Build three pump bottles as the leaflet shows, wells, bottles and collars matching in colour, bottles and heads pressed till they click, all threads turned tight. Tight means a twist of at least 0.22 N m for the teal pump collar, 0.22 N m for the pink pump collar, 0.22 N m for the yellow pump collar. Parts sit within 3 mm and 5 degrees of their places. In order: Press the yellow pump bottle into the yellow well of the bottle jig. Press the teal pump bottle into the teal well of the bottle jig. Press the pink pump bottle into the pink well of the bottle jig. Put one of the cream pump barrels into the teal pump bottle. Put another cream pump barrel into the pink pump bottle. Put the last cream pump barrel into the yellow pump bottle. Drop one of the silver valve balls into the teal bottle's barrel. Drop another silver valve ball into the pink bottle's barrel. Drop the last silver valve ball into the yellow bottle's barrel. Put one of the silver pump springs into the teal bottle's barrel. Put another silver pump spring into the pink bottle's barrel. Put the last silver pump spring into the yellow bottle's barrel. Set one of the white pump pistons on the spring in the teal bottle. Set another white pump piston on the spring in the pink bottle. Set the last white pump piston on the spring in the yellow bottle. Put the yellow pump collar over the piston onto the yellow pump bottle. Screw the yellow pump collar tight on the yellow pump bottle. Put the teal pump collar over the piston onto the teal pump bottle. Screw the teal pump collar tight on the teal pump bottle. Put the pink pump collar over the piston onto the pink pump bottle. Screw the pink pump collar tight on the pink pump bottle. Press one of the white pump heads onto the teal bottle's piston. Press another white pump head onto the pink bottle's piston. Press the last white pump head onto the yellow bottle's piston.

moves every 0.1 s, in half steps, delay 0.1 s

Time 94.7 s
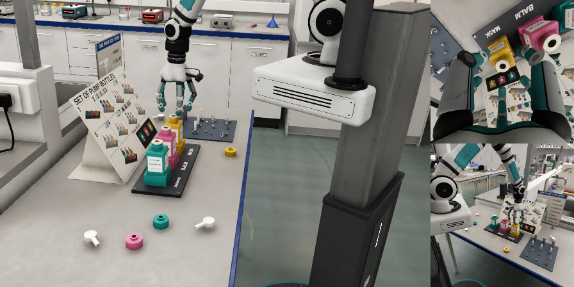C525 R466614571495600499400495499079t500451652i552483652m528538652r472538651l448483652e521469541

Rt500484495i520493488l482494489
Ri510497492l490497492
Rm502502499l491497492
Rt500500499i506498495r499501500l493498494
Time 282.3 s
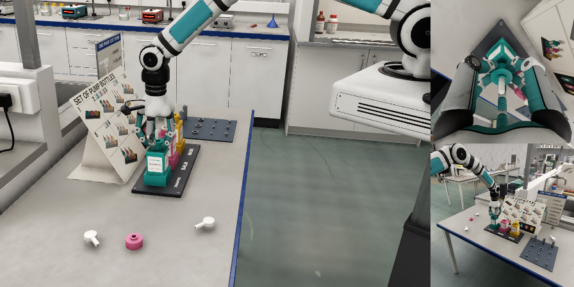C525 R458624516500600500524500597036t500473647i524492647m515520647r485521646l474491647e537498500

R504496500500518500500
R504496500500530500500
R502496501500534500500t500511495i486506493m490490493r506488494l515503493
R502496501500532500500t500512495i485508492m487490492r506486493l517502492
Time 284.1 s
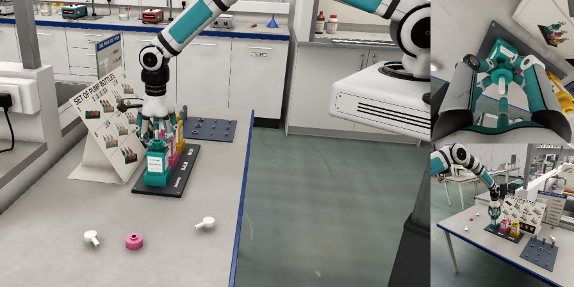C525 R458624516500600500549500587041t500471647i525487647m519520646r486525646l472495647e537498500

Rt500499500i503500500m501503500r498501500l498498500
Ri503501501m500503501r497500501l500497501
Ri502502501m499503501
Rl501498500
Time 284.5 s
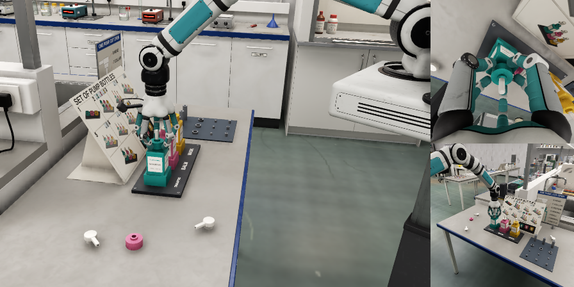C525 R458624516500600500549500587047t500468647i530489647m520524646r483526647l469492647e537498500

R502496501r499500500
R502492501
R504468500i500501500
R504442497500496500500t500498500i502500500m500502500r498501500l498499500
R502422492500480500500t500497500i503500500m501503500r498502500l497498500
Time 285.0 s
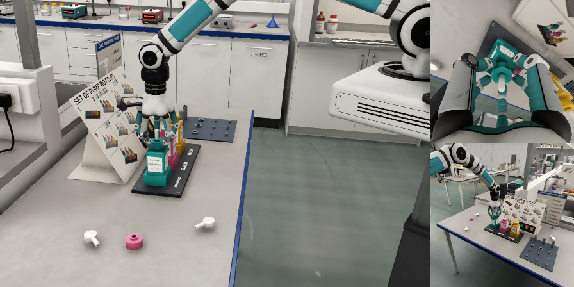C525 R458621516500600500549500587048t500468647i530490647m519525647r482526647l470491647e537496500

R501418480500462500500r498502500
R500440450500444500500l498499500
R496472418500432500500
R494504401500428500500
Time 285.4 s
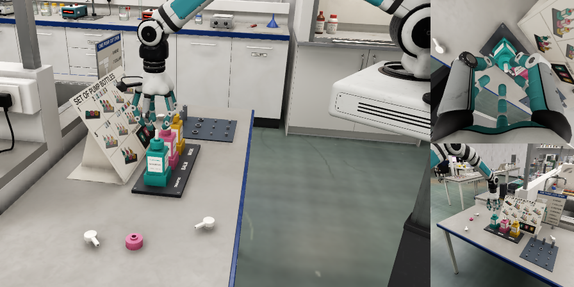C525 R457606511500600500523500597053t500465647i533490647m520528647r480528647l467489647e542486496

R494524401500428500500
R496536407500428500500
R497542410500428500500
R497544410498428499500
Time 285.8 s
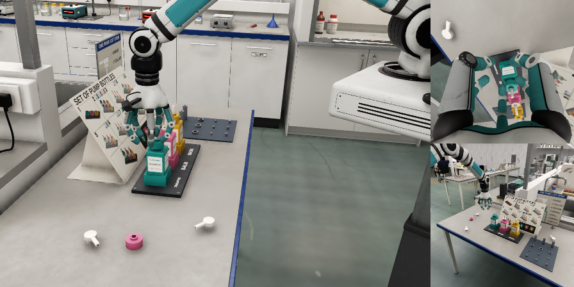C525 R456610489500600501468499595054t500465647i533489647m520528647r480528647l467489647e539488486

R497546410498428499500
R496546411499428502500
R496548411499428502500
R495550413500428500500
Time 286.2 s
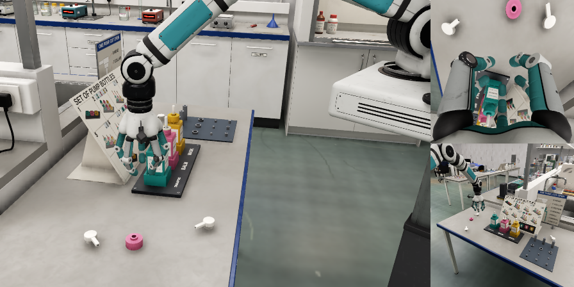C525 R455620471500600500427500568054t500465647i533489647m520528647r480528647l467489647e536496476

R495554416500428500500
R497560421499428502500
R499562431499432502500
R499558452499444502500
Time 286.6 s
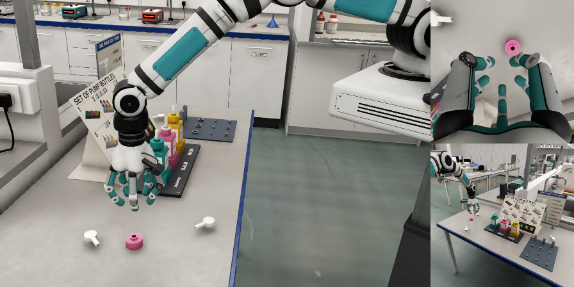C525 R453632452500600501402500519054t500465647i533489647m520528647r480528647l467489647e533509466

R501548473497458501500
R503528490498476499500
hold
R503496499
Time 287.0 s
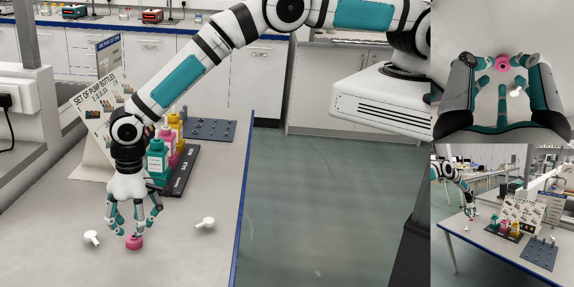C525 R453644442501600500402501480054t500465647i533489647m520528647r480528647l467489647e531520462

hold
hold
hold
R503520499501500503500
